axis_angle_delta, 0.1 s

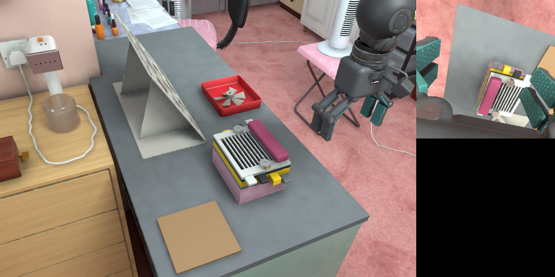R 525 -202 261, 0 1 -100, 37 93 1, 112. Base. Camera 331 394 705, 52 -55 -65, -71 -70 2

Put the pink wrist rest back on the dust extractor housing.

done
